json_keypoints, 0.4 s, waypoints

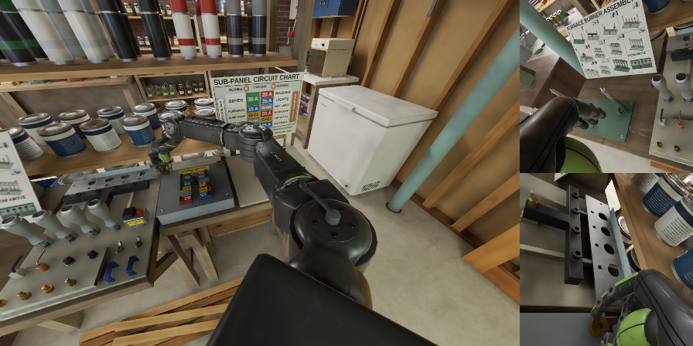R 664 -369 912, 0 3 -100, 96 29 0, 0, tips 3 36 124, 28 58 126, 6 45 70, -10 42 62, -22 41 56. L 574 137 1146, 0 0 -100, -100 0 0, 96, tips 15 12 123, 21 -106 124, 4 -106 125, -13 -107 122, -28 -104 102. Base. Head -61 40. Camera 65 -76 1357, 37 -67 -64, -88 -48 0
{"right": {"points": [664.1, -371.9, 1032.2, 653.9, -371.6, 912.2, 673.4, -365.6, 912.3], "thumb": [2.5, 35.9, 124.1], "index": [27.7, 58.0, 125.5], "middle": [6.5, 44.7, 69.5], "ring": [-9.8, 42.4, 61.7], "little": [-22.0, 40.8, 56.1]}, "left": {"points": [574.2, 137.3, 1265.6, 515.9, 137.3, 1145.8, 631.9, 137.4, 1145.5], "thumb": [15.0, 12.0, 123.1], "index": [21.1, -105.6, 124.2], "middle": [4.0, -106.2, 125.3], "ring": [-12.6, -106.9, 121.5], "little": [-28.2, -104.4, 102.2]}, "base": [0.0, 0.0, 0.000], "head": [-1.066, 0.697]}

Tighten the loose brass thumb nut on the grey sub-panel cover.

{"right": {"points": [663.8, -372.2, 1031.8, 653.8, -371.9, 911.8, 672.9, -366.0, 911.9], "thumb": [17.4, 45.9, 121.0], "index": [21.5, 47.9, 120.8], "middle": [6.5, 44.6, 69.1], "little": [-21.7, 40.8, 55.7]}, "left": {"points": [574.4, 137.4, 1265.6, 516.1, 137.2, 1145.7, 632.1, 137.4, 1145.4]}, "base": [-0.1, 0.2, 0.000]}
